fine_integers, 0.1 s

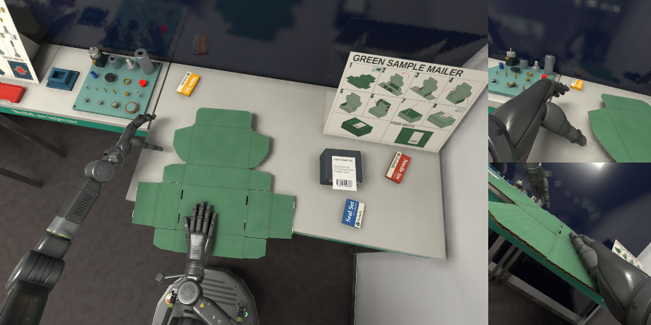R 407 35 741, 67 2 -74, 74 8 67, 29, tips 55 104 75, 27 144 97, 4 153 102, -18 145 97, -40 121 88. L 682 243 864, 48 -68 -55, -88 -41 -25, 96, tips 15 12 123, 21 -106 124, 4 -106 125, -13 -107 122, -28 -104 102. Base. Camera 328 -133 1715, 33 6 -94, 18 -98 0
40706,3503,74103,17127,18675,6797,2949,5545,10381,7481,2676,14372,9678,399,15287,10203,-1758,14495,9721,-3958,12059,8821,68194,24328,86390,20364,-15050,12836,9600,1505,1215,12303,2104,-10597,12412,409,-10636,12548,-1253,-10688,12155,-2813,-10440,10220,0,0,0

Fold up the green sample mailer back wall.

41664,3509,73401,16192,17677,7839,2948,5545,10381,7381,2667,14390,9621,403,15299,10189,-1757,14411,9754,-4022,12304,8494,68280,22546,84981,20359,-15055,12840,9600,1507,1198,12309,2108,-10567,12423,410,-10644,12549,-1253,-10687,12155,-2813,-10439,10221,1,-9,-2
